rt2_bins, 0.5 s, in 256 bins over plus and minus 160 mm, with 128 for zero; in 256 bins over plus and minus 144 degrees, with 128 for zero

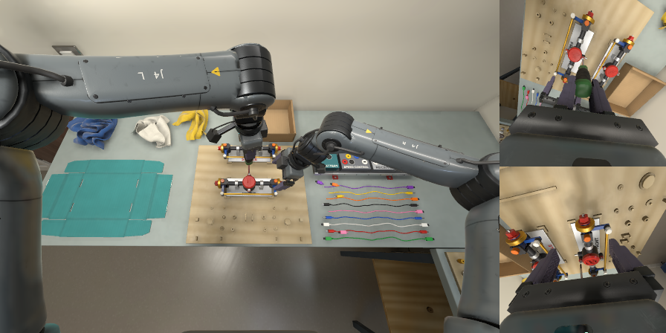R 466 -103 135, 0 35 -94, -100 1 0, 94. L 488 1 280, 0 -1 -100, 97 22 0, 28. Base. Head 0 66. Camera 219 0 765, 41 0 -91, 0 -100 0

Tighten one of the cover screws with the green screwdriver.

0 128 128 128 128 128 128 1 128 129 128 128 128 183 255 128 128 128 128 128
